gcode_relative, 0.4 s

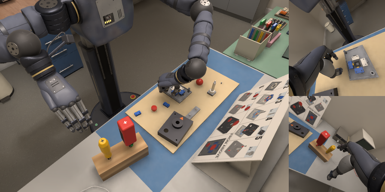R 419 -380 1112, 0 0 -100, 100 0 0, 96, tips 15 -12 123, 21 106 124, 4 106 125, -13 107 122, -28 104 102. L 451 2 912, -1 1 -100, 97 25 -1, 20, tips 15 -22 124, 15 -71 125, 7 -43 69, -10 -40 61, -22 -40 55. Base. Camera 819 -462 1585, -48 42 -77, 70 71 -5

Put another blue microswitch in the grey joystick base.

T2 G91 G1 X-15.6 Y-62.2 Z2.5 A-0.2 B-0.6 C24.7 S20.7
T2 M100 (middle) -0.7 -0.6 2.8
T2 M100 (ring) 0.1 0.2 1.0
T2 M100 (little) 1.2 0.2 4.6
